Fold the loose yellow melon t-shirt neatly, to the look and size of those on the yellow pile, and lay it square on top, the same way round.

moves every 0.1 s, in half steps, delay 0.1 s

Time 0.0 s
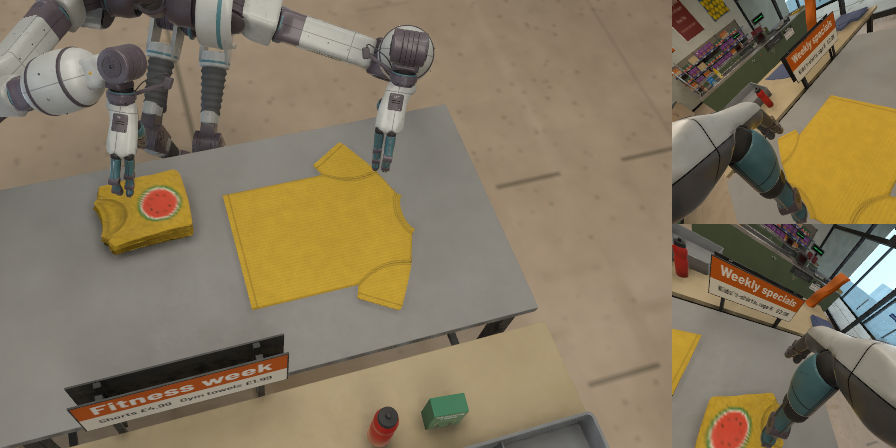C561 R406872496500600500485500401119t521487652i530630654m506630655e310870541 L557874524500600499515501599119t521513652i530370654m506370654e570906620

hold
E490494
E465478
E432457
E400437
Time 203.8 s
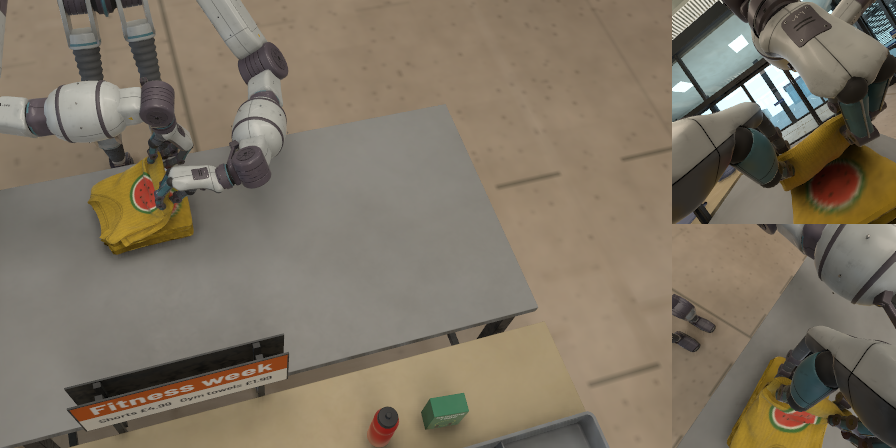C561 R411915531445582484579557522003t520543653i531565654m507568654e310865527 L420913499442580483577561521004t523459654i531434656m506437656e477915617

R506506502499500504500 L506506500
R508510502 L508510502501500504500
R510510503501498504500 L510512503
R510512503501498504500e519494499 L510514501499500504500t503461484
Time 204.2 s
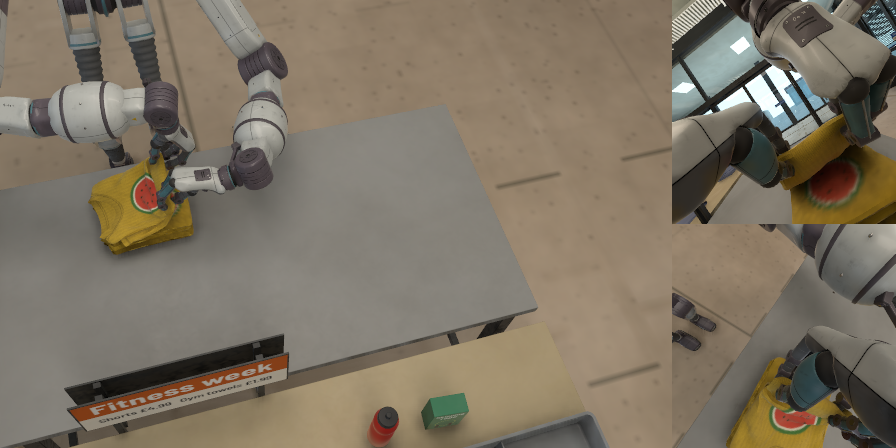C561 R412916531444581484578558522003t520543653i531565654m507568654e312865527 L421915500440578483575562521004t523459654i531434656m506437656e477916617

R512512503498500506500 L510514501499500504500
R512514503 L510516501499500504500
R512516501499500504500 L510514501499500504500
R510518501498500506500 L510516501499500504500
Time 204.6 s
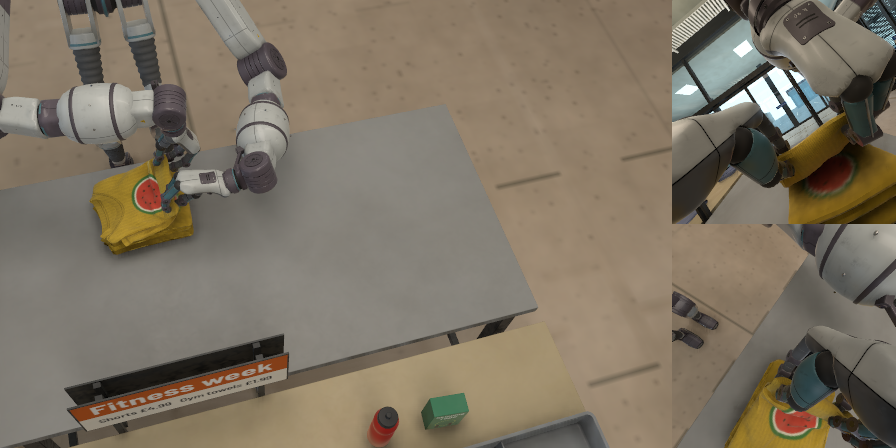C561 R414919531441579484576561522003t520543653i531565654m507568654e316865527 L423918500438577483574564521004t523459654i531434656m506436656e476917618

R512518503498498506500 L510518501499500504500
R510518503499498504500 L510520501498500506500
R508518500499500504500 L508518500
R508518500499500504500 L506518500499500504500
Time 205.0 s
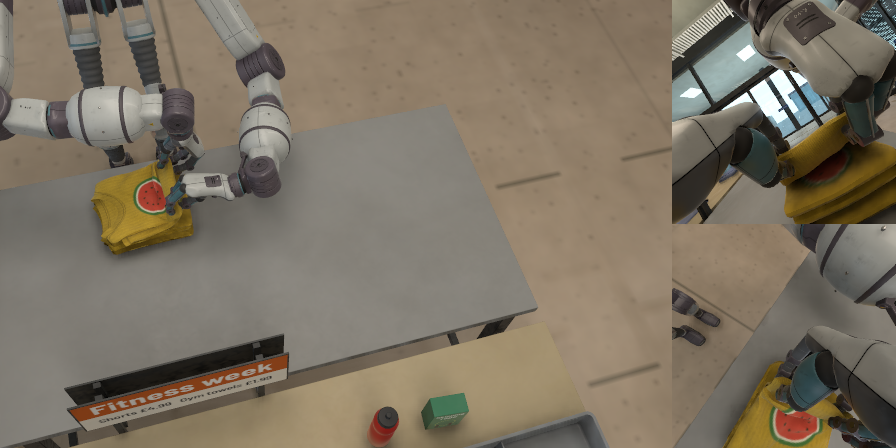C561 R416923532438577483574564522003t520543653i531564654m507568654e320866528 L425921500435574482571567520004t523459654i531434656m506436656e475919619

R508518500497500503500 L506518500
R506516500497500503500 L506518502499500502500
R506514500 L506514500499500502500
R504512501499500502500 L504512499499500504500
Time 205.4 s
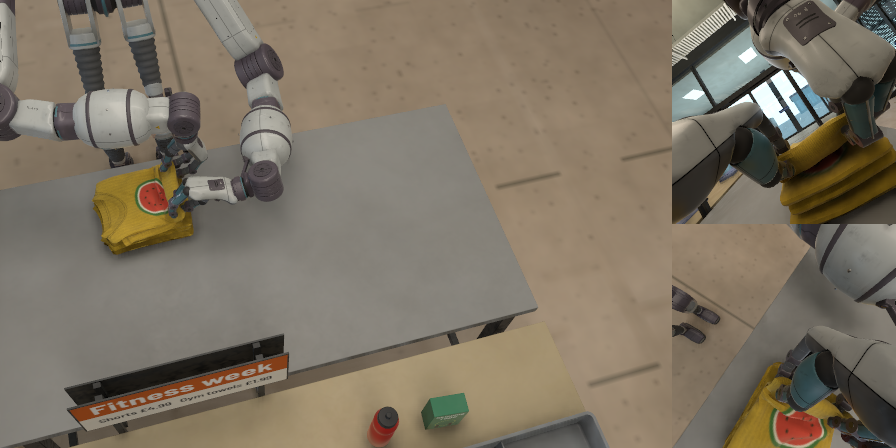C561 R418926532436575482572566521003t520543653i531565654m507568654e323867529 L426925500434573482570568520004t523459654i531434656m506436656e474920620

R504512501 L502510499
L500508500
hold
hold
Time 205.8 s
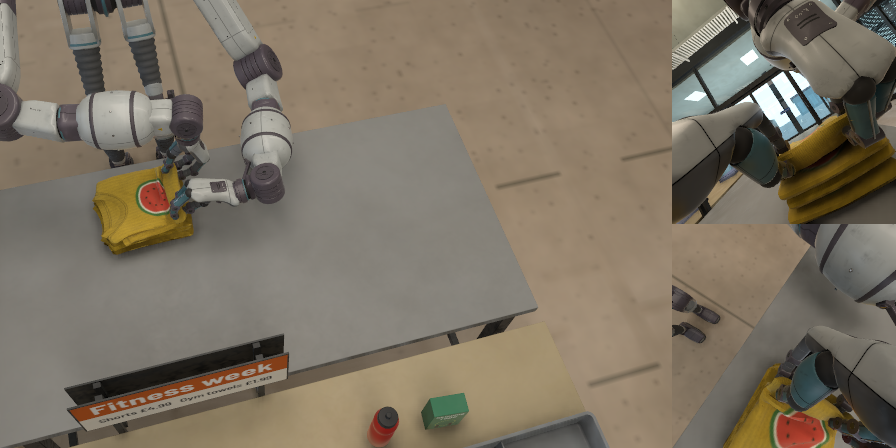C561 R418928532436574482572567520003t520543653i531565654m507568654e324868529 L427927500433572481569570519004t523459654i531434656m506436656e473921620

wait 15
R498498499t506536485i497479490m500489495 L498500499t502462484i497525488m501514492
R496498499t504522492i498492495m499498498 L496498499t501476491i498512494m500503496e506496502
R495496496t502498499i499513500m499514500 L494498498t499500497i499489499m499482500
R494496498t502483500i498528501m500518500 L495496496t498515499i499479500m498477500
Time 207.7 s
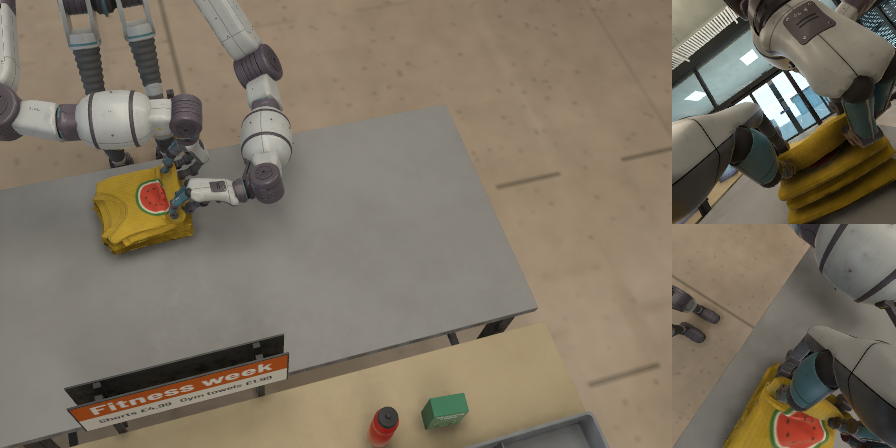C561 R418928532436574482572567520004t520543653i532565654m506568654e324868529 L426926500433572481569569519004t523459654i531433656m507435656e474921620

R496496499t502478501i499525500m500518500 L497496497t498520500i499476499m500482498
R496496499t501480500i499518499m500514500 L496496499t499520501i499480499m500485498
R496496499t500493500i500505499m500507500 L496496499t500508501i500492499m500493499
R496496499i500500501 L496498499t500506501i500499500
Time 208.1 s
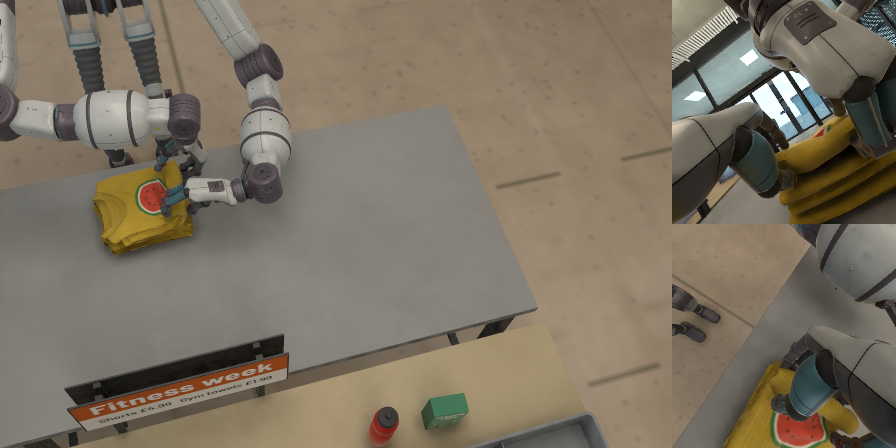C561 R417927531436574482572567520046t522524653i530592654m506589654e323868529 L425925499433572481569569519042t521473652i530409655m506412654e474920620

R496496499t500502500 L496498499i500502500
R497496497i500498500 L496498499t500503500
R494496498 L494496498i500501500
R494496498 L494496498
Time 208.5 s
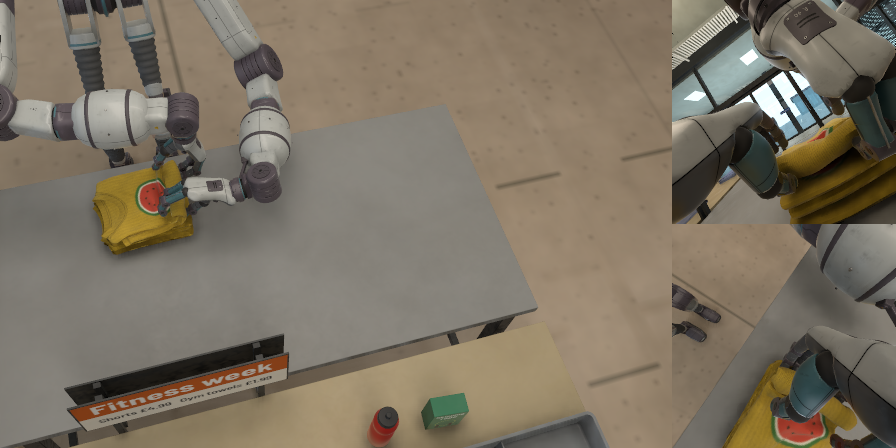C561 R416926531436574482572567520048t522524653i530592655m506592654e322867529 L425925499433572481569569519049t521478653i530408654m506408654e474920619

R496496499 L496496499t500499500
R496496499 L496496499t500498500
R496496499 L496496499t500497500
R496498499 L496496499
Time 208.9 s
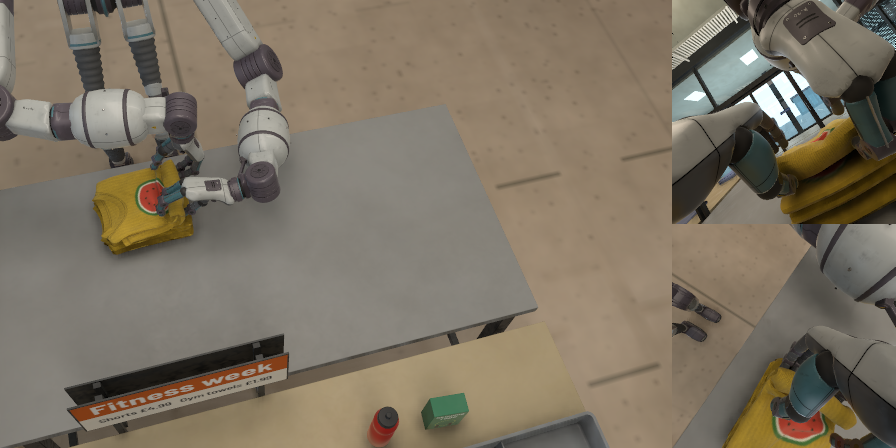C561 R415925531436574482572567520047t522524653i530591654m506592654e321867528 L424924499433572481569569519049t521478653i530408654m506408654e474920619

R498498499
hold
L500500500
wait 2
R502500501501500498500 L502500501501500498500
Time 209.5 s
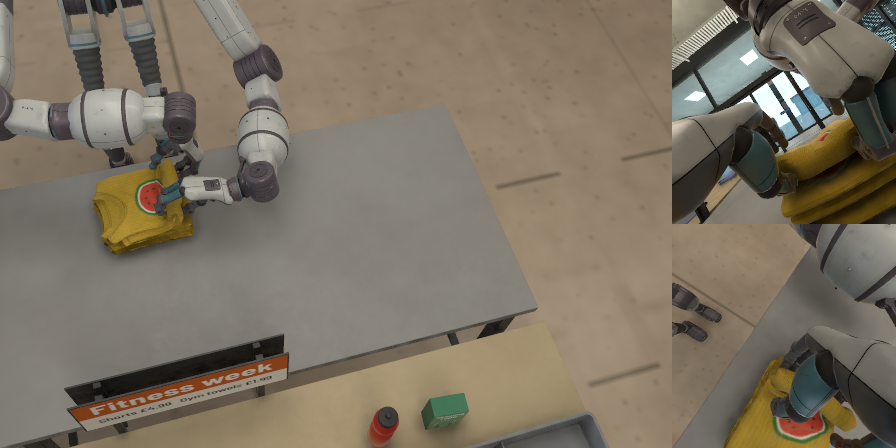C561 R415925531436574482572567520047t522524653i530591654m506592654e321867528 L423923499433572481569569519048t521476653i530408654m506408654e473920619

R504500501501500496500 L504502501501500496500
R506502502502500494500 L508502502502500492500
R508502502502500492500 L508502502504500493500
R508500502503500490500 L510502503503498490500
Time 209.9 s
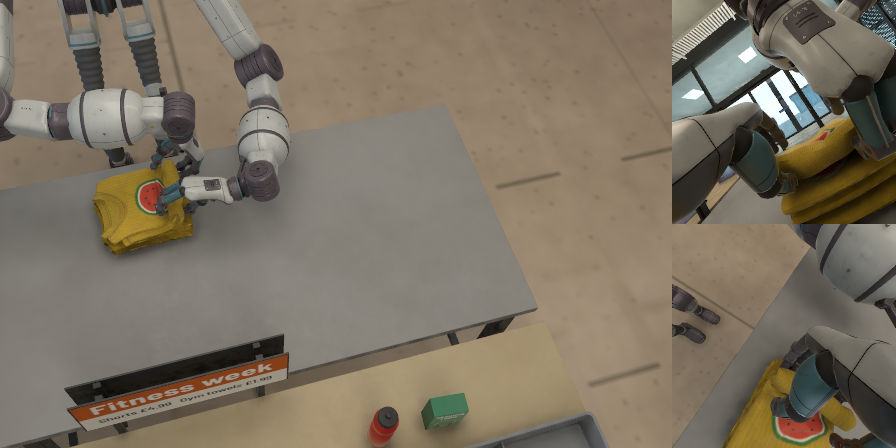C561 R415925531438576482573565521047t522524653i530591654m506592654e320867528 L424923499435574482571567520048t521476653i530408654m506408654e475919619

R510500503503500490500 L510504503503500490500
R510502503503500490500 L510502503503500490500
R508502500503500488500 L510502503503500488500
R508502500504500487500 L510500503504500487500
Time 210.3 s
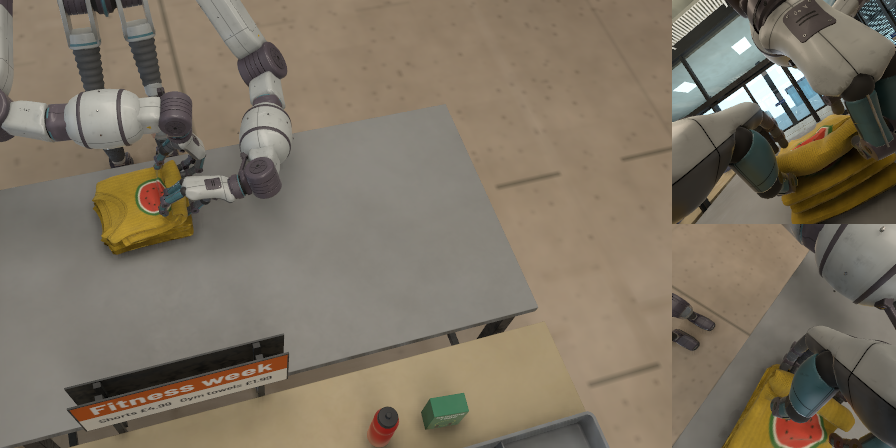C561 R418925532443581484577559522047t522524653i530591654m506592654e318869529 L426924500440579483576562522047t521476653i530408654m506408654e477917619

R506502502504500487500 L508500502504500487500
R508502502503500488500 L506502502503500488500
R506500502503500488500e484504499 L506500502503500488500
R506500502503500488500 L508500502503500488500
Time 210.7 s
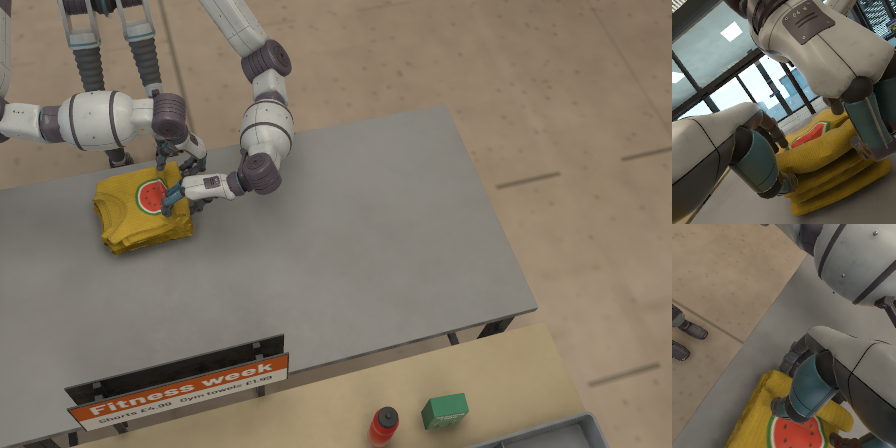C561 R420926532451586486583551524047t522524653i530591654m506592654e315872529 L428925500448584486581554523047t521476653i530408654m506408654e480915619

R504502501503500490500 L506500502503500490500
R504502501502500492500 L504502501502500492500
R504502501502500492500 L504500501502500494500
L502500501501500496500
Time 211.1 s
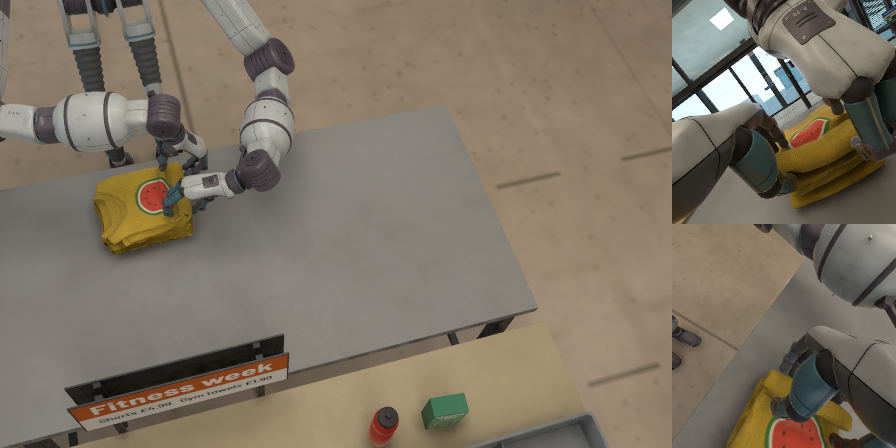C561 R421926532457589488586545525047t522524653i530591654m506592654e312873529 L430925501454588487585547524047t521476653i530408654m506408654e482913618

hold
L500500500
hold
hold
R502502501501500498500 L502500501501500498500
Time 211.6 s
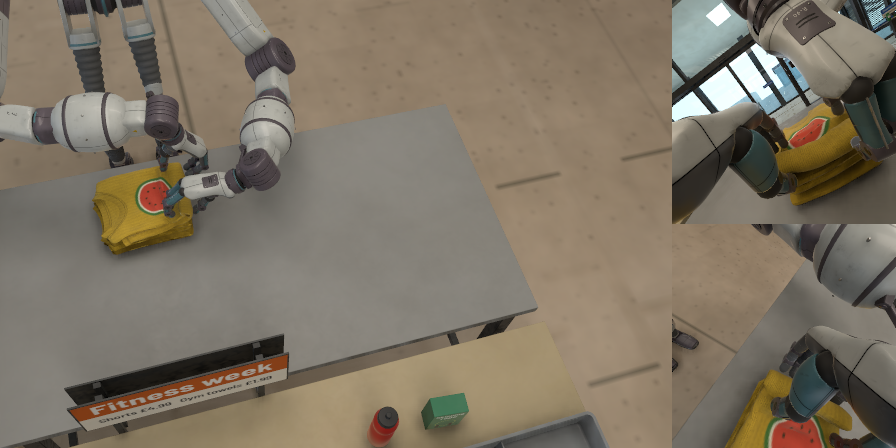C561 R422926532459590488587543525047t522524653i530591654m506592654e311874530 L430925501456589488585546525047t521476653i530408654m506408654e482912618

R506504502501500496500 L506502502501500496500
R508504502501500496500 L510504503501500496500
R510504503502500494500 L510504503501500496500
R512504503502500494500 L512504503502500494500
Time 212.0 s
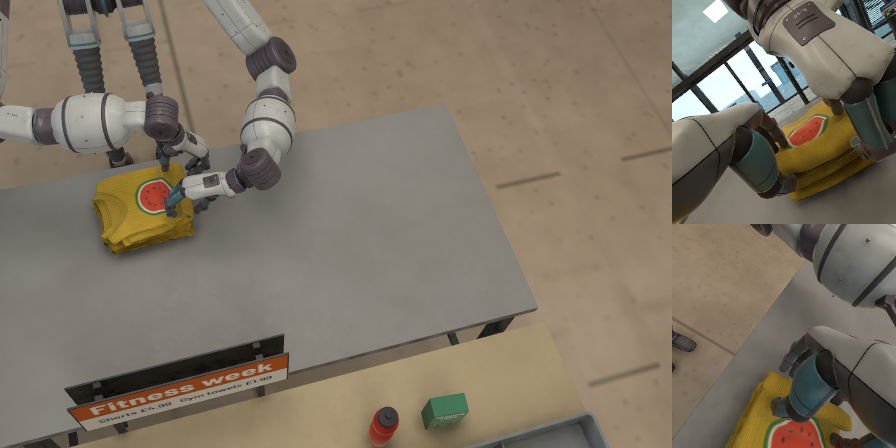C561 R423927533461592489588540525047t522524653i530591654m506592654e311875530 L431926501458590488587543525047t521476653i530408654m506408654e483911618

R512506503502500494500 L513502504502500494500
R513506504502500494500 L515502504502500494500
R515506504502500494500 L517504505502500494500
R517502505502500494500 L517504505502500494500
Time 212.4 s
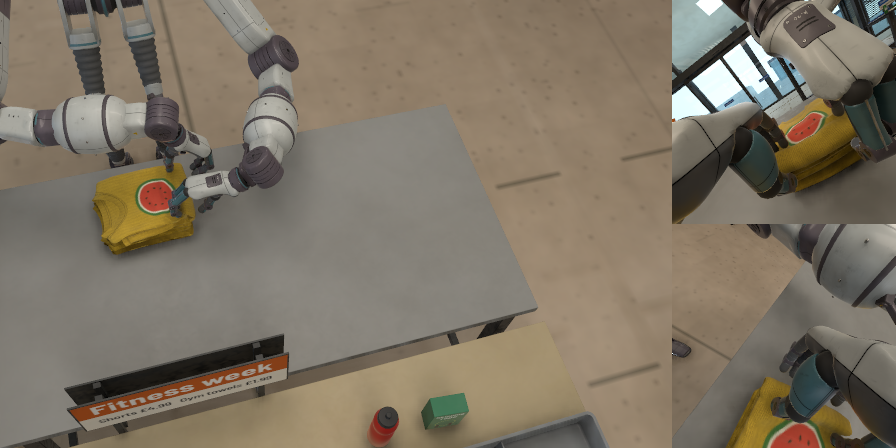C561 R426928534465593490590536526047t522524653i530591654m506592654e311877531 L434927502462592489588539526047t521476653i530408654m506408654e485910619

R517502505502500494500 L519502506502500494500
R519502506502500494500 L519500506502500494500
R521502506502500494500 L521500506502500494500
R521500506502500494500 L521502506502502494500
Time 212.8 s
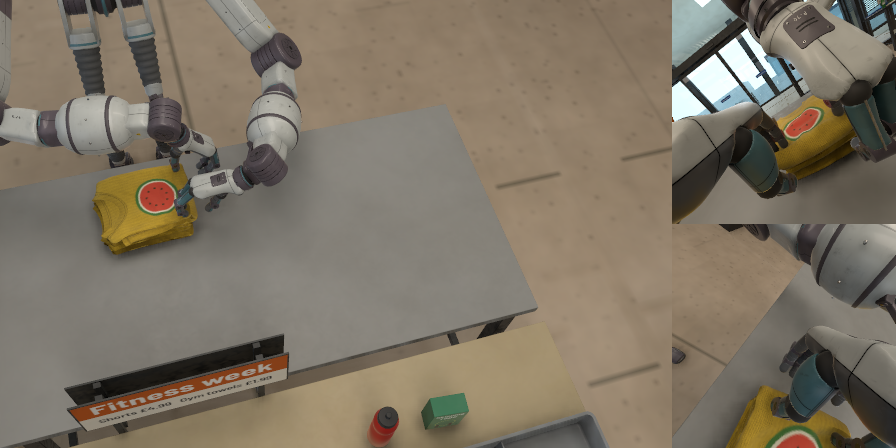C561 R430929535469595492591532526047t522524653i530591654m506592654e312879531 L439927503466593490590535526047t521476653i530408654m506408654e487908619

R519500506502500494500 L521502506502500494500
R519500506502500494500 L519500506502500494500
R519500506502500494500 L519500506e513486504
R519500506 L520500504501500496500
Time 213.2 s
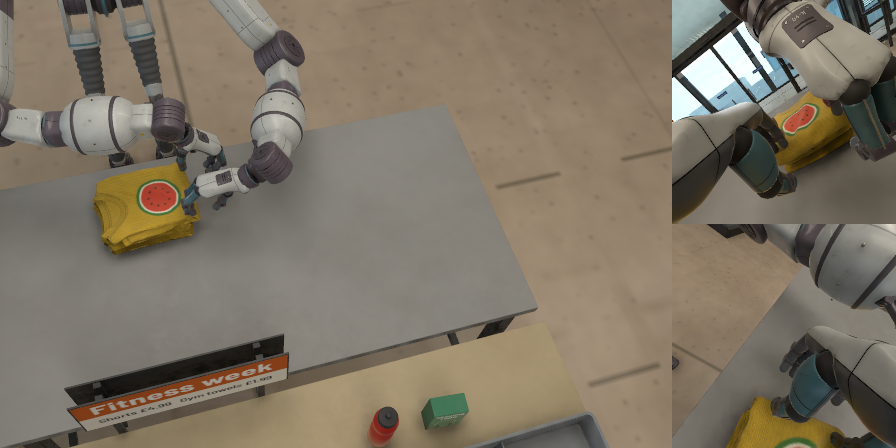C561 R435929536473596493592528526047t522524653i530591654m506592654e315880532 L443927505470595491591532526047t521476653i530408654m506408654e489907620

R517500505501500496500 L520500504501500496500
R517502507 L517500505501500496500
R513500504501500496500 L513500504501500496500
R512500503 L512498503
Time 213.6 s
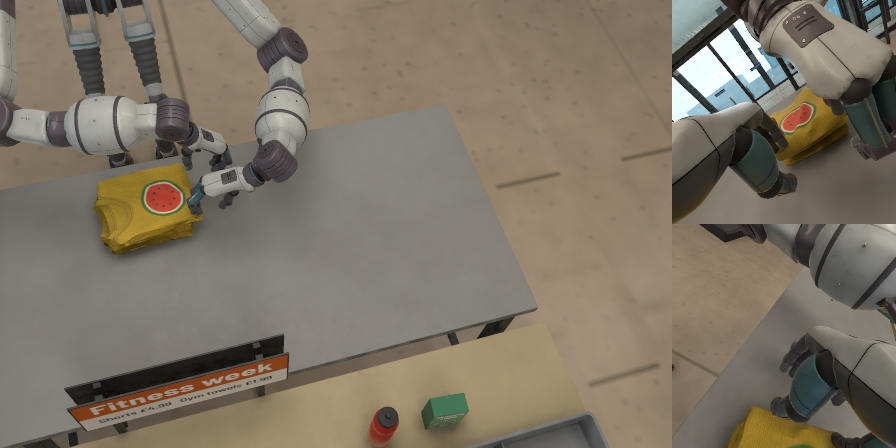C561 R438929537475597494593526527047t522524653i530591654m506592654e317881533 L447927506472596492592529526048t521476653i530408654m506408654e491905621

R510500503 L510500503501500498500
L506500502
hold
R500500500501500498500
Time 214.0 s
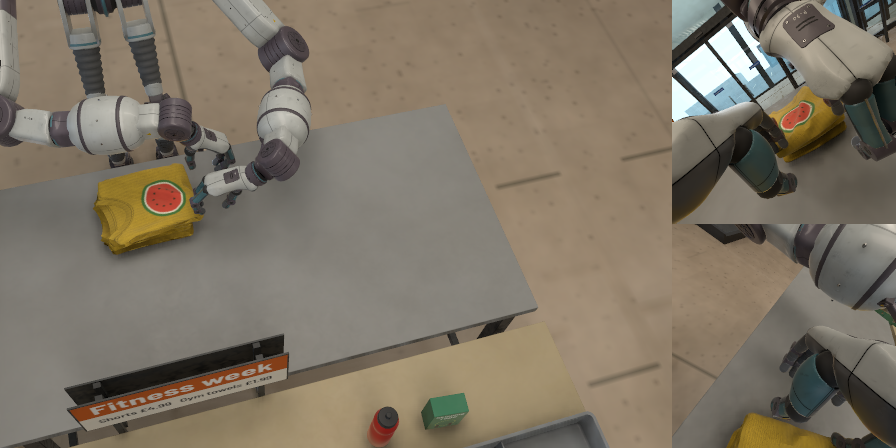C561 R440929538476597494593525527047t522524653i530591654m506592654e319882533 L449927506473596492592528526047t521476653i530408654m506408654e492904621

L500500500
R500500500
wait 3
L502500501
hold
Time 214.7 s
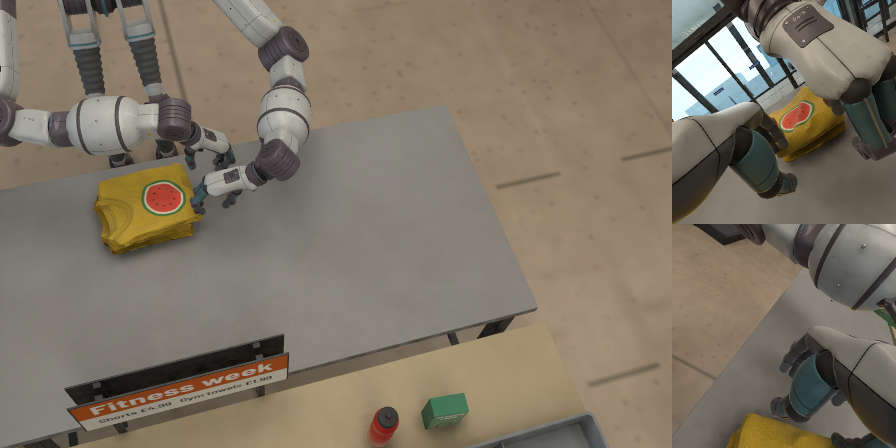C561 R440929538477597494593524527047t522524653i530591654m506592654e318882533 L449927506473596492592528526047t521476653i530408654m506408654e492904621

hold
hold
R500484500t499496500i500505500m500504500 L500490500501500498500
R500466500499500498500t499492500i500508500m500508500 L500480500
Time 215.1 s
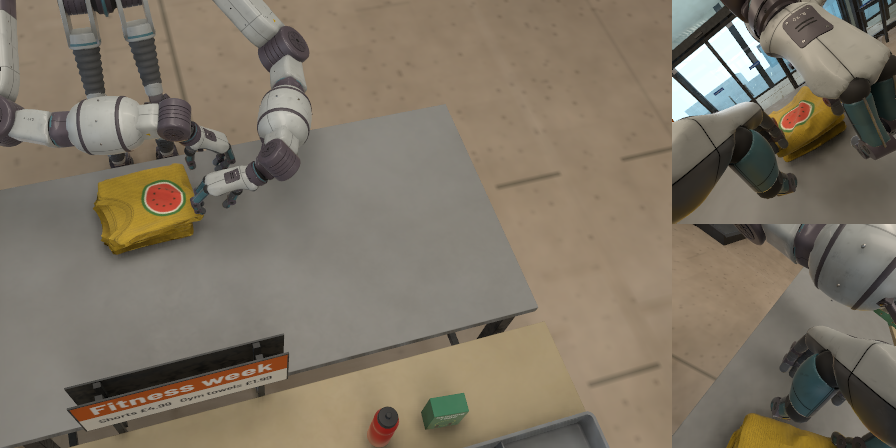C561 R440929538477597494593524527047t522524653i530591654m506592654e318882533 L449927506473596492592528526047t521476653i530408654m506408654e492904622

R500456500499500496500t500489500i500511500m500510500e496476491 L502470501501500496500
R498456499t500488500i500511500m500511500 L501468502
R494454498501502496500t500489500i500511500m500511500 L504462499501500496500
R492456498501506496500t500489500i500511500m500511500 L506464500502500494500
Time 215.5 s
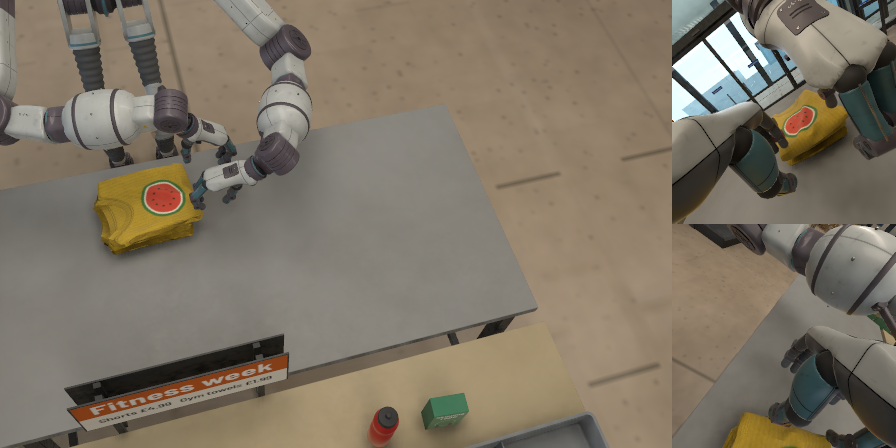C561 R440919538479598494594522526072t521512653i530604654m506604654e318878532 L450921506476597493593525526047t521476653i530408654m506408654e493901621

R485458494499510496500t500489500i500511500m500511500 L508462500502500492500
R480460490500514494500t500488500i500511500m500511500 L510462501505500491500
R472466488500516494500t500488500i500510500m500511500 L513462498503500488500
R465470486500518494500t500489499i500507500m500511500 L513464498504500487500
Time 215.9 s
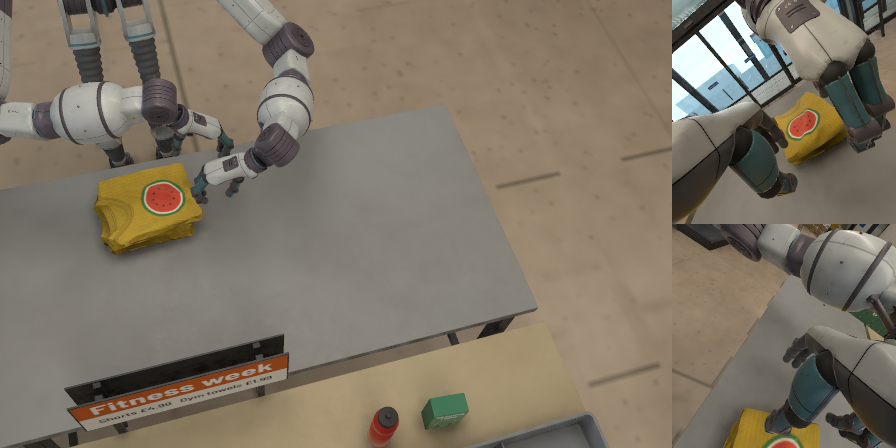C561 R437911536483598495597518518100t521498653i530619655m506618654e313875530 L452913506482598495594519527047t521476653i530408654m506408654e495897618

R459476482500520494500t500491499i500509499m500510500 L515468498503500488500
R454480478500520492500i500507499 L519470499503500488500
R448484477498520491500 L521474500503500488500
R445486474498520493500e430498503 L519474499503500488500
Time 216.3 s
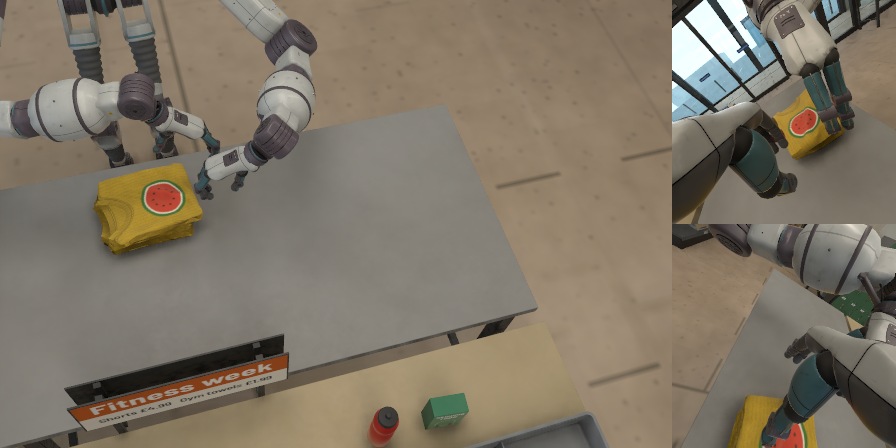C561 R428905532488599497599512504119t521487652i530630653m506629654e302875530 L456906506491600497596510527047t521476653i530408654m506408654e497891615

R445492474500522494500e432498505 L519478499505500491500
R446492472500524494500 L516480501505500491500
R448494472499528496500 L516484501502500492500
R450494473501530498500 L513488499502500494500
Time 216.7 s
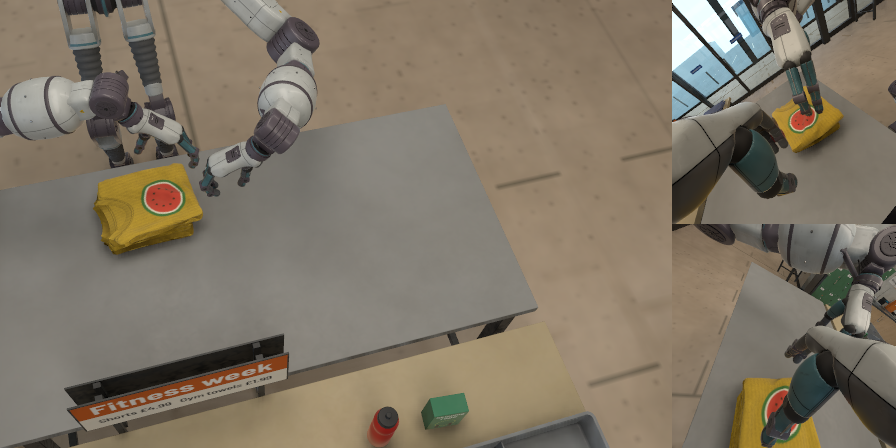C561 R416903527493600498599507486119t521487652i530630653m506630654e287876532 L460902506498600500596502528047t521476653i530408654m506408654e499886613

R452494472501530498500 L508492500501500496500
R453494470499530496500
R454496472499530496500
R456498473499530498500
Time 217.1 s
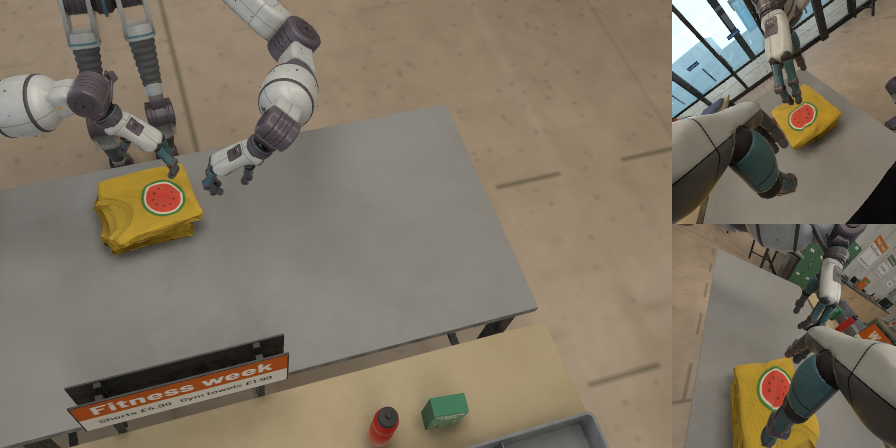C561 R406902521495600499593504464119t521487652i530630653m506630654e276876534 L462900506500600500596500528047t521476653i530408654m506408654e499885612

R458496471499528498500
R460498472501528498500e464494510
R462500474501530498500
R460502474499530498500
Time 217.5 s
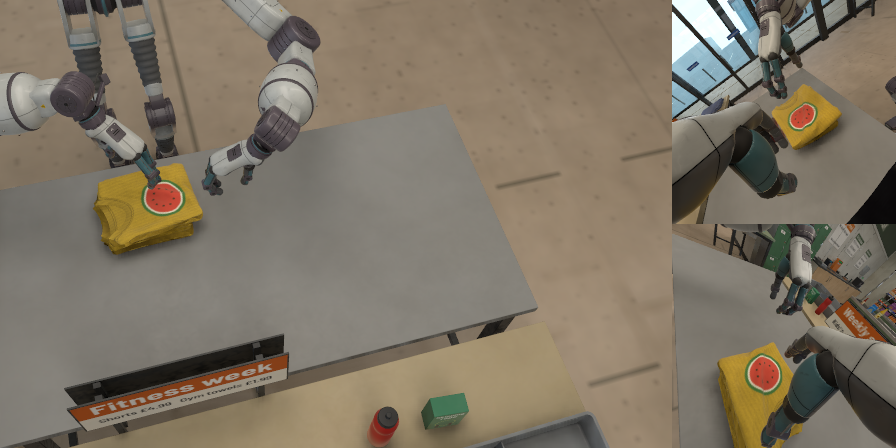C561 R397901515497600500583503445119t521487652i530630653m506630654e267876537 L462900506500600500596500528047t521476653i530408654m506408654e499885612

R462504474499528498500
R462502472499526498500
R464504473499526498500
R464506475501526498500
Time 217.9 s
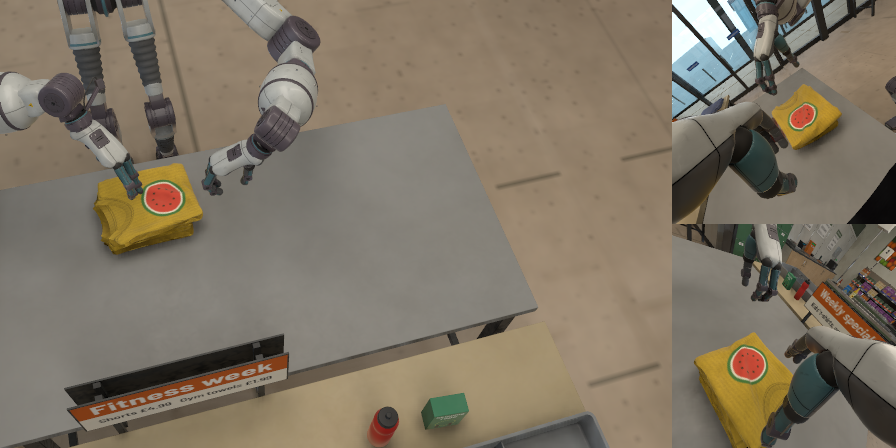C561 R389902509499600500570500429119t521487652i530630653m506630654e261877540 L462900506500600500596500528047t521476653i530408654m506408654e499885612

R465508475500524500500
R465506475500522500500
R467508476500520500500e481494507
R469508478499520502500
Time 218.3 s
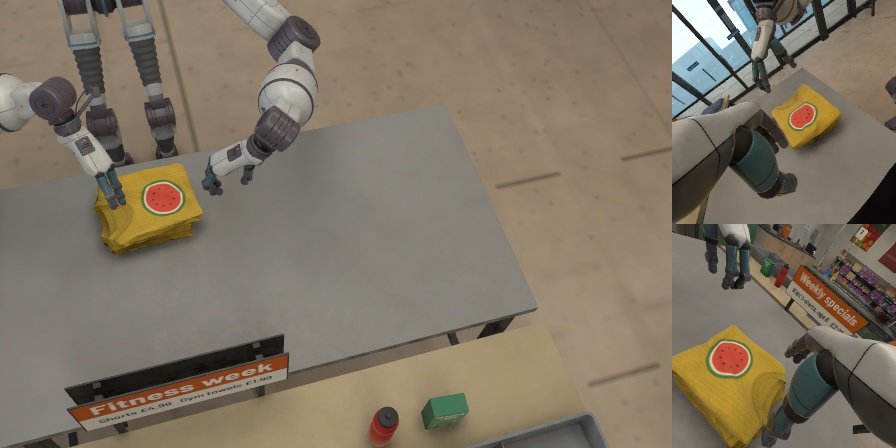C561 R381903504500600500556500417119t521487652i530630653m506630654e256878542 L462900506500600500596500528047t521476653i530408654m506408654e499885612

R470508481498518501500
R470506481498518499500
R472506481500516500500
R474506482500514500500
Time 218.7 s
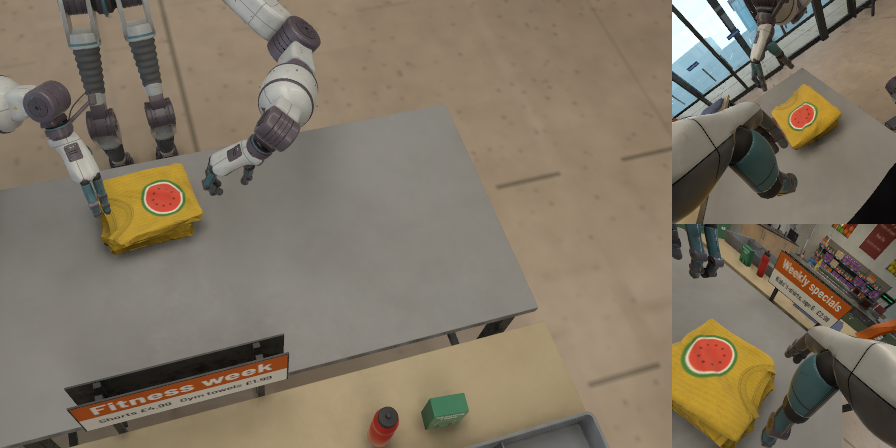C561 R375905499501600500544499410119t521487652i530630653m506630654e252877544 L462900506500600500596500528047t521476653i530408654m506408654e499885612

R478506483499514502500
R481506486499512502500
R490504493500506500500
hold
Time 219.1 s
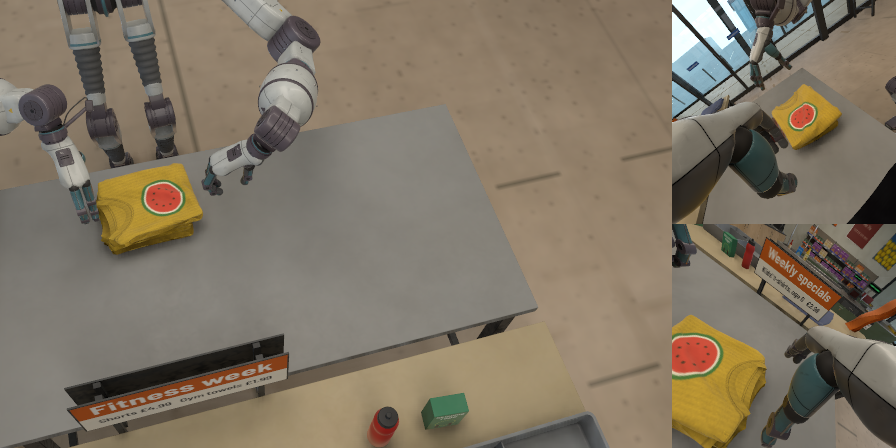C561 R370906496500600500536500407119t521487652i530630653m506630654e251878545 L462900506500600500596500528047t521476653i530408654m506408654e499885612

hold
hold
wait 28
R508506500
R518512503
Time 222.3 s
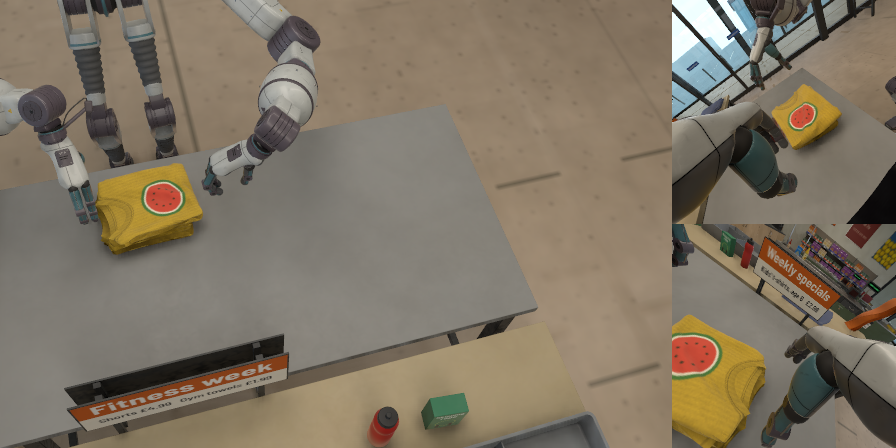C561 R370906496500600500536500407119t521487652i530630653m506630654e250878546 L462900506500600500596500528047t521476653i530408654m506408654e499885612

R527520506500498500500
R532522505500496500500
R532524505500494500500
R534526506500494500500e525510493
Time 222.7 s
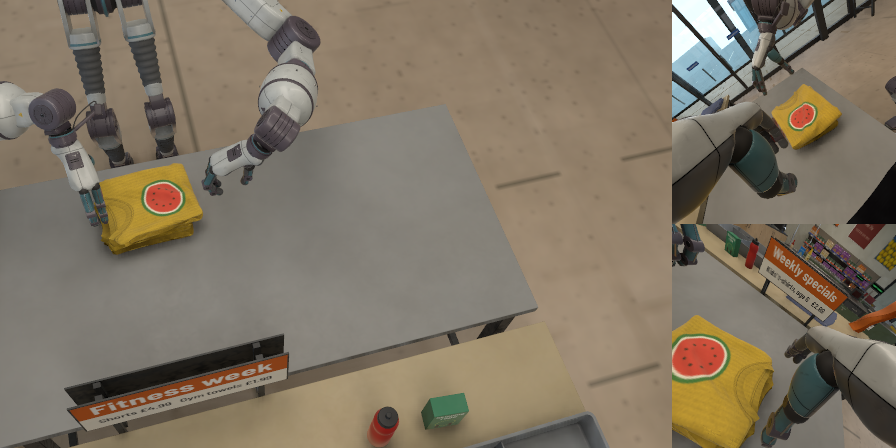C561 R376911497500600500538500407119t521487652i530630653m506630654e254880545 L462900506500600500596500528047t521476653i530408654m506408654e499885612

R536532506500494500500e527512493
R538532507e526516495
R535534508500496500500
R531534507500494500500
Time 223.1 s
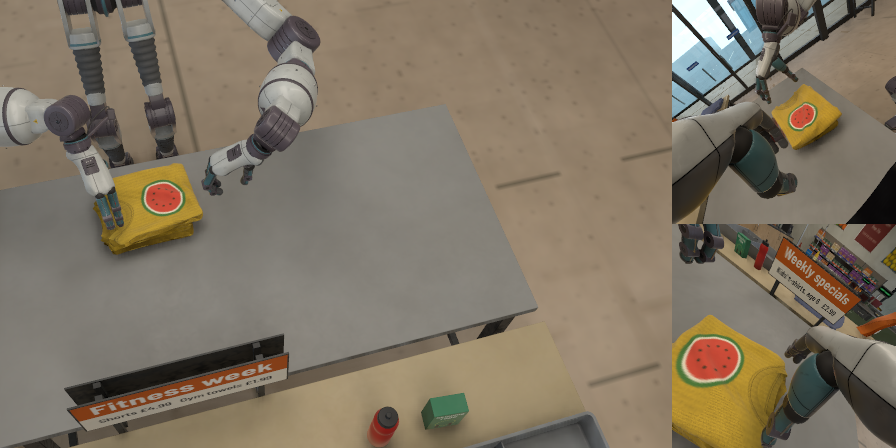C561 R384917499500600500541500409119t521487652i530630653m506630654e260883543 L462900506500600500596500528047t521476653i530408654m506408654e499884612

R527532508
R523530507498496499500
R517528505
R513524504500498500500
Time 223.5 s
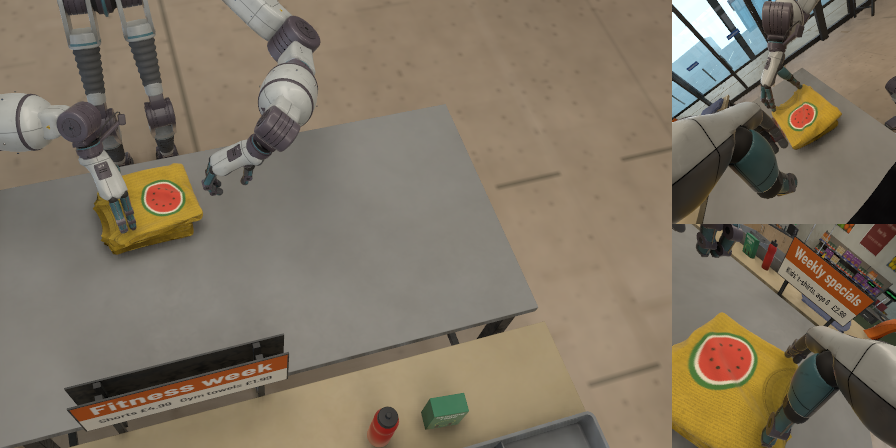C561 R389924500499600500544500410119t521487652i530630653m506630654e265887543 L462900506500600500596500528047t521476653i530408654m506408654e499884612

R510512503
R504504501
hold
hold
hold
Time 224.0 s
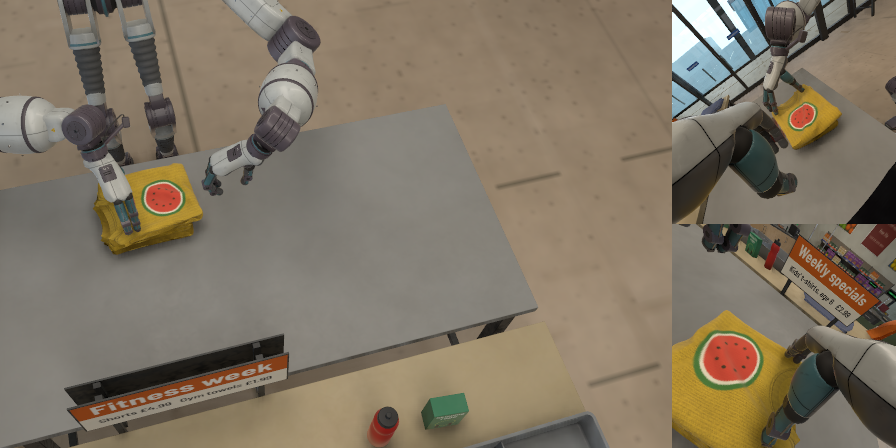C561 R391927500499600500545500411119t521487652i530630653m506630654e266889544 L462900506500600500596500528047t521476653i530408654m506408654e499884612

R500502500
R500506500
R500508500
R500510500
R498512499
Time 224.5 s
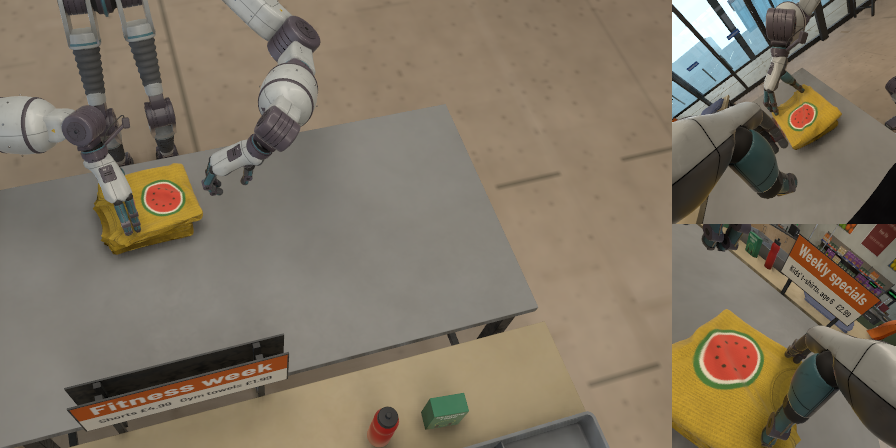C561 R391928500499600500545500411119t521487652i530630653m506630654e266890544 L462900506500600500596500528047t521476653i530408654m506408654e499884612

R498512499
R498512499501500498500
R500512500
R500514500t500499500
